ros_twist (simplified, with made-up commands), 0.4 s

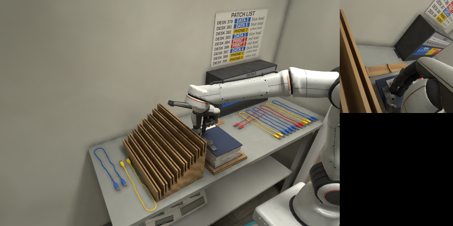R 522 236 124, 0 -3 -100, 66 -75 2, 33, tips 21 39 176, 34 94 178, 8 94 177, -14 57 94, -30 56 84. Base. Camera -99 696 705, 76 -37 -53, -45 -89 -1

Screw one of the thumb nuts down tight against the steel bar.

twist: {linear: {x: -0.002, y: 0.000, z: -0.003}, angular: {x: 0.01, y: 0.02, z: 1.63}}
gripper: {position: 0.034}
thumb: {thumb_x: 0.000, thumb_y: 0.000, thumb_z: 0.000}
index: {index_x: 0.000, index_y: 0.000, index_z: 0.000}
middle: {middle_x: 0.000, middle_y: 0.000, middle_z: 0.000}
ring: {ring_x: 0.000, ring_y: 0.000, ring_z: 0.000}
little: {little_x: 0.000, little_y: 0.000, little_z: 0.000}
cmd_vel: {linear: {x: 0.000, y: 0.000}, angular: {z: 0.000}}
